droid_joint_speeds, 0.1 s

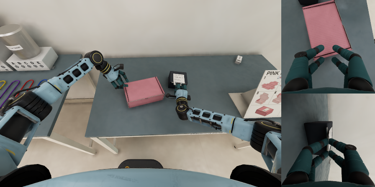R joints 39 45 -84 89 -42 -60 118, 595 -257 882, 97 -16 -21, 21 -3 98, 0, tips 19 -4 130, 19 7 131, -19 6 130, -19 -5 130. L joints 58 32 -61 70 89 -73 27, 562 100 939, 1 -54 -84, -100 1 -1, 20, tips 19 18 131, 19 -17 131, -19 -18 131, -19 17 131. Torso joints 773. Base. Head 0 55. Camera 128 0 1462, 57 0 -82, 0 -100 0

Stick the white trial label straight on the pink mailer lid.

[0.07, 0.24, 0.10, 0.46, 0.23, -0.09, -0.30, 1.00, 0.000, 0.000, 0.000, 0.000, 0.000, 0.000, 0.000, 0.000, 0.000, 0.000, 0.000, 0.000, 0.01, -0.02, 0.00, -0.03, 0.00, 0.00, -0.01, 0.82, 0.000, 0.000, 0.000, 0.000, 0.000, 0.000, 0.000, 0.000, 0.000, 0.000, 0.000, 0.000, 0.000, 0.000, 0.000, 0.00, 0.00, 0.00]
